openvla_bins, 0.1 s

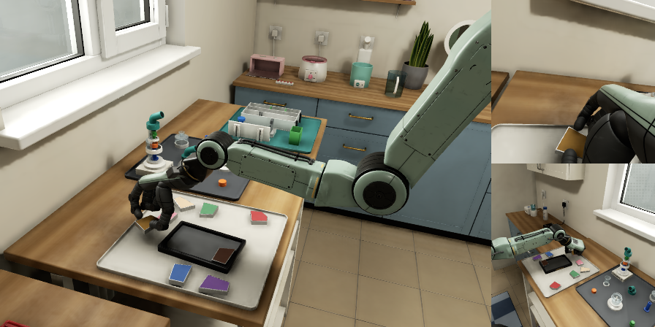R -237 143 969, -30 94 17, -76 -35 55, 19, tips 22 29 129, 23 82 131, 8 53 78, -14 50 70. Camera 1450, 6 -88 -46

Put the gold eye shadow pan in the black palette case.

135 130 125 127 144 136 10 128 128 128 128 128 128 128 129 127 128 128 128
